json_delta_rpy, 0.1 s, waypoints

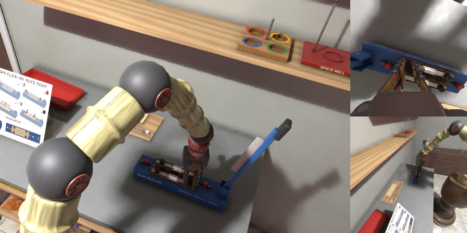R 575 -163 98, 0 0 -100, -42 91 1, 19. Base. Camera -121 -322 1081, 69 25 -68, 42 -90 9

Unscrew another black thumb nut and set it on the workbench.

{"arm": {"position": {"x": 0.3, "y": -0.6, "z": -0.1}, "rotation": {"roll": 0.0, "pitch": -0.4, "yaw": 31.9}, "grip": 0.07}, "base": {"forward": 0.0, "left": -0.2, "turn_left": 0.0}}
